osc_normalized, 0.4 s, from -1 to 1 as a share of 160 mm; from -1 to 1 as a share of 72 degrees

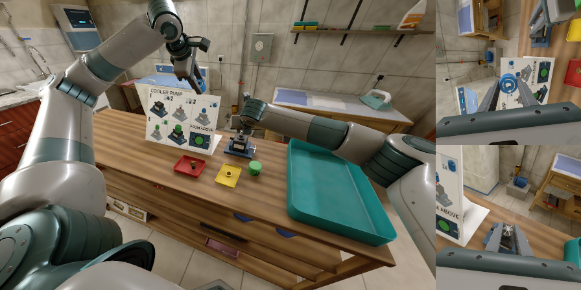R 704 234 985, 62 32 -72, 46 -89 0, 28. L 633 416 1188, 62 12 -78, -72 -31 -62, 45. Camera 130 45 1379, 67 38 -63, 49 -87 0

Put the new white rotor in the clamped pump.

[0.000, 0.002, -0.061, 0.000, 0.000, 0.000, 0.77, 0.000, 0.000, 0.000, 0.000, 0.000, 0.000, 0.54]
